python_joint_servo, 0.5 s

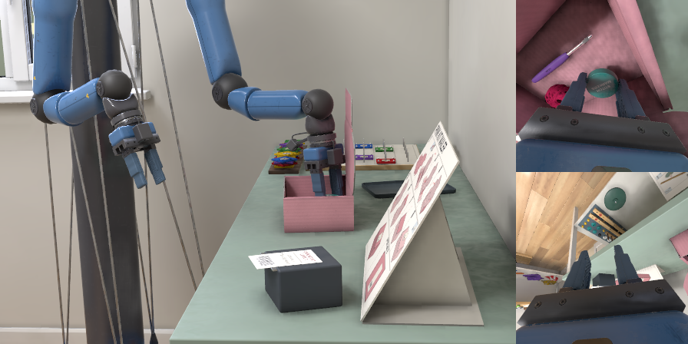R joints 5 -23 131 3 -80 -5, 391 -235 142, 47 0 -88, 0 100 0, 40. L joints -3 12 83 0 -86 0, 538 192 43, 14 -1 -99, 5 100 0, 49. Torso joints 762. Base. Camera 1821 -1347 517, -69 70 -20, 72 70 -4
right.servo_j([0.096, -0.399, 2.280, 0.047, -1.390, -0.093])
right.gripper.move(0.040)
left.servo_j([-0.053, 0.201, 1.441, -0.002, -1.506, 0.006])
left.gripper.move(0.049)
torso.move(0.762)
base.move(0.000, 0.000, 0.000)

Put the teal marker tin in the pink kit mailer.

left.servo_j([-0.053, 0.207, 1.352, -0.001, -1.421, 0.007])
left.gripper.move(0.063)
